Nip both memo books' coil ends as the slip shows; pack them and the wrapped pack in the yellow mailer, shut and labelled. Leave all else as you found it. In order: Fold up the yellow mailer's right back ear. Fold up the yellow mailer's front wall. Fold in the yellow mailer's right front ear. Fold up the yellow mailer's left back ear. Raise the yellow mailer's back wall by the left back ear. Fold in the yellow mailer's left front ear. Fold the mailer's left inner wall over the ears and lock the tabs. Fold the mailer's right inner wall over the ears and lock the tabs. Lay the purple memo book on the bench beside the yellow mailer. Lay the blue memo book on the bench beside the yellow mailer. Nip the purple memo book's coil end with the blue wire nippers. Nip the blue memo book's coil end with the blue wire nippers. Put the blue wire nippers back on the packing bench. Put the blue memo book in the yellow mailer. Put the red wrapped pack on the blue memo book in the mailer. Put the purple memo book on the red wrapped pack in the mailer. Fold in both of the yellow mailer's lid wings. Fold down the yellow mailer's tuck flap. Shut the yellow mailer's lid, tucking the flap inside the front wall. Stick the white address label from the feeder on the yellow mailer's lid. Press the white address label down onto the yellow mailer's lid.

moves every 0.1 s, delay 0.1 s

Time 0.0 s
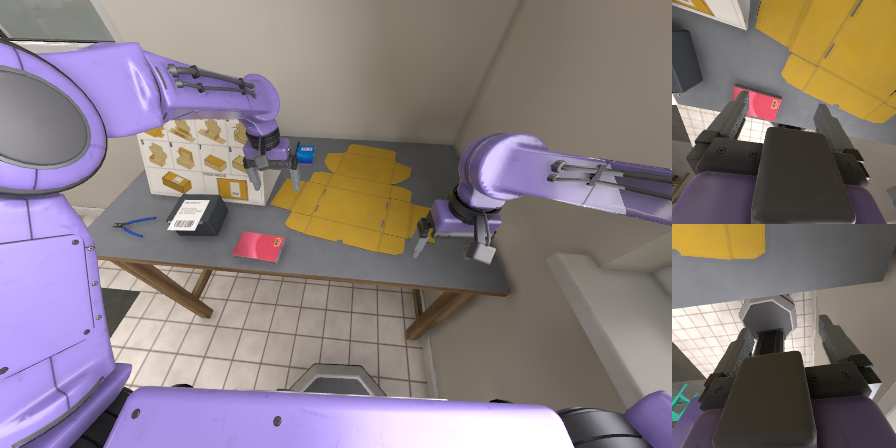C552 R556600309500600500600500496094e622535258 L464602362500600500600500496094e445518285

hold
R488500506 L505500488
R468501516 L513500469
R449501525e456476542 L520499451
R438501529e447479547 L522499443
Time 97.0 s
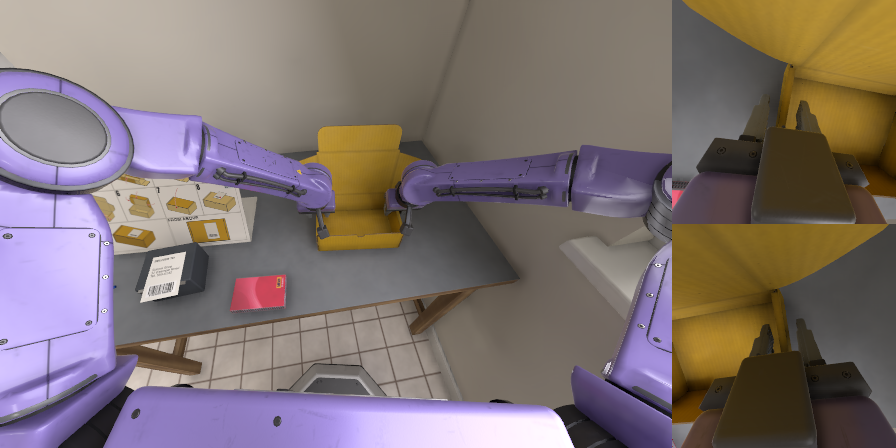C552 R546627364497590543600500506035e599537286 L489625361497590544600500506040e439526293

R492463458493497500509e511480475 L456464482492490499514e459484476
R489478443492497499500e512481474 L443477477490488499500e454488475
R487484436491497499504e511483474 L437483474490488499513e453491473
R487487434491497499500e510484474 L435485473490488499500e453495471
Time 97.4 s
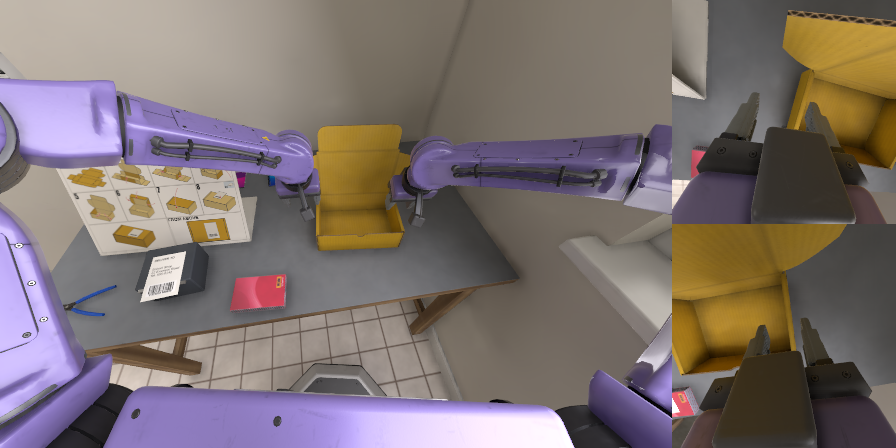C552 R544612353496592538600500508046e603530278 L477610356495593537599500515067e426520285

R488488434491497499500e509486474 L436486473490488498507e453498468
R489489434492497499500e508486474 L436486473490488498500e454501467
R489490437493498499500e507488475 L437486473490488498500e456504465
R492493455495498499500 L436486473491489498500e458507463
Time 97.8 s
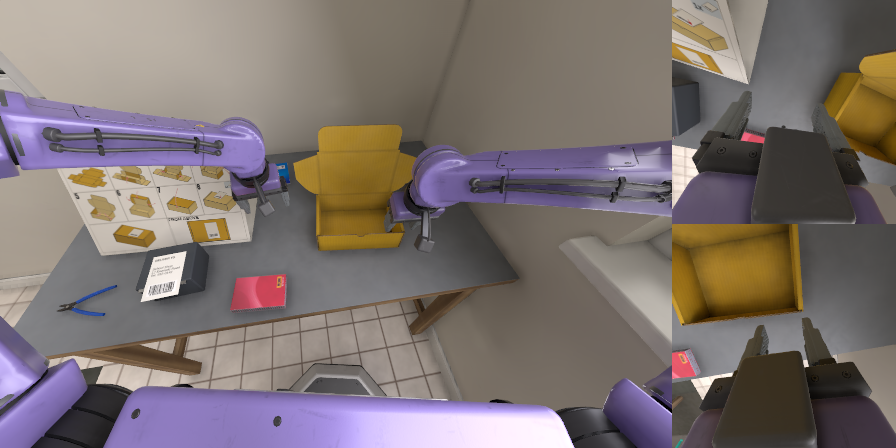C552 R540607331496595530599500512050e606525269 L456605347493596526596499528087e409519274

L440487474493490498500e462509463
R499499493 L458492482495493499500
L478497491
L493500498498499501500
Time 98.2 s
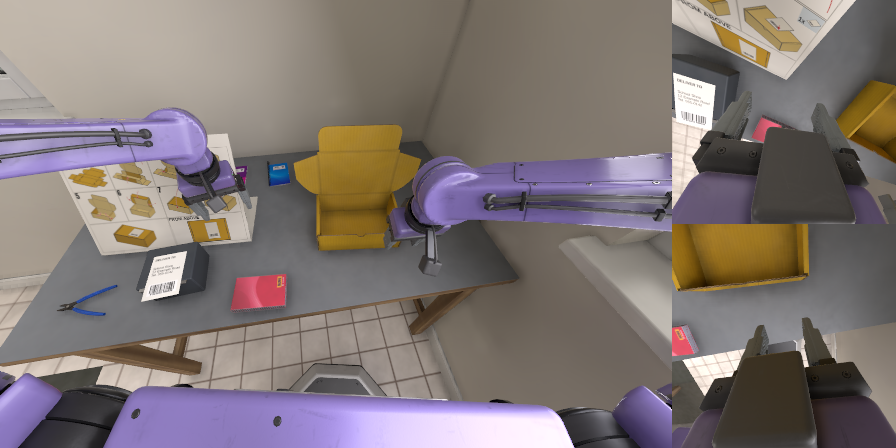C552 R539605320497597526599500513050e608523265 L436600339494598518592499539087e396522262

L499500500
hold
hold
hold
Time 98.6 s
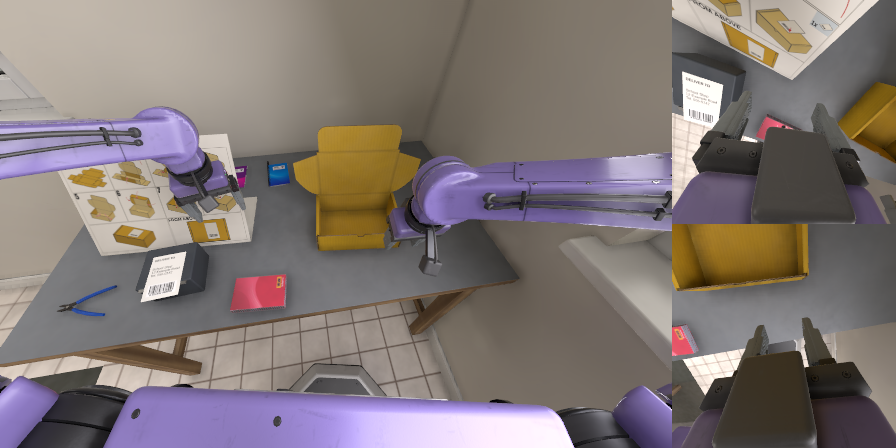C552 R538605320497597525599500513050e608523265 L434600338493598516592500540087e395522261

R500500499 L499500499
R500499498
L499499498
R499499498
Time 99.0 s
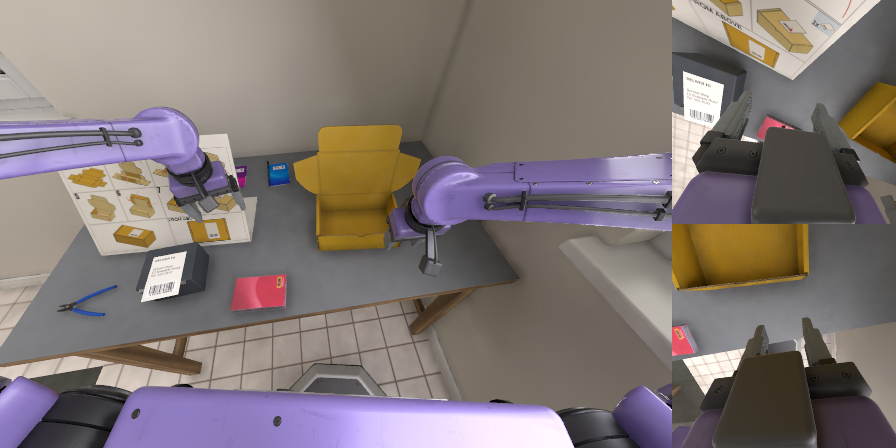C552 R539605319497597525599500513050e608523264 L434600338493598516592500540087e395522261

L499500499
hold
hold
hold
R500497500 L500497500
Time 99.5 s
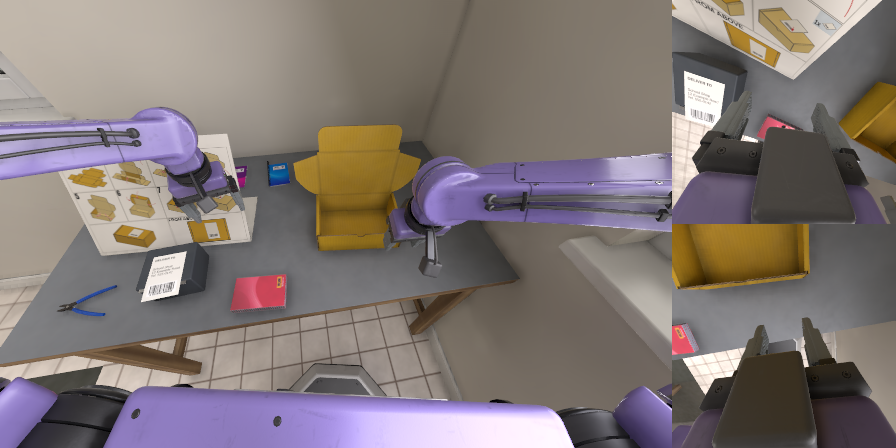C552 R538605319497597525599500513050e608523264 L434600338493598516592500540087e395522261

R500492500e500493500 L500492500e500493500
R500485500e500485500 L500485500e500485500
R500478500e500477500 L500478500e500478501
R500472500e500474499 L500472500e500474500
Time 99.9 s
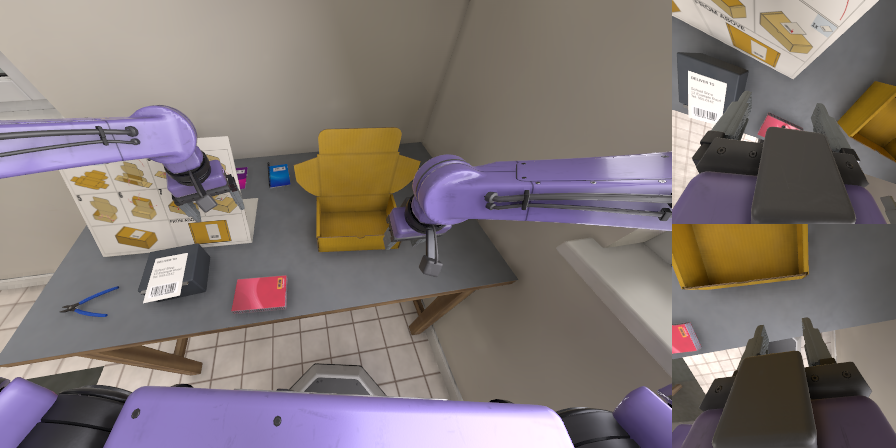C552 R538605319497597525599500513050e608524264 L434599338493598516592500540087e395522260

R500468500e501473497 L500468500e501472498
R500469500e501473498 L500469500e501473498
R500472500e500474499 L500472499e500474499
R500475500e500474500 L500475500e499475501
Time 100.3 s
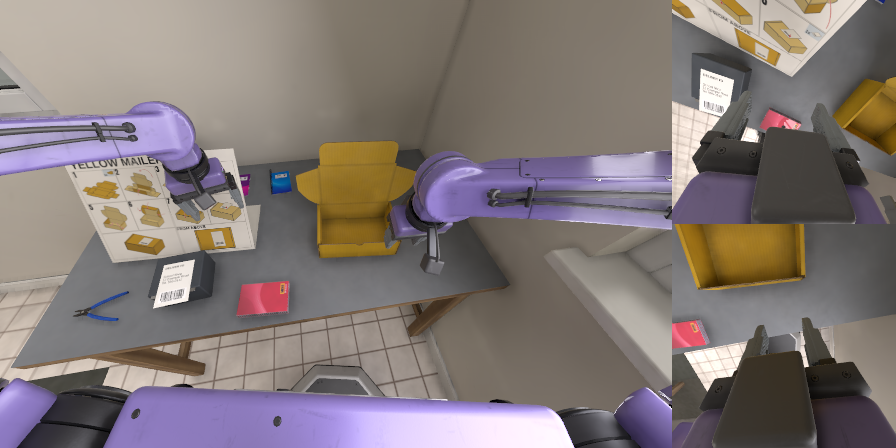C552 R538603319497597525599500513050e608524263 L434598338493598516592500540087e395522260

R500475500e500474500 L500475500e500474501
R500475500e500474500 L500474500e500474501
R500473500e500474500 L500473500e500473500
R500474500e500474500 L500474500e500474500
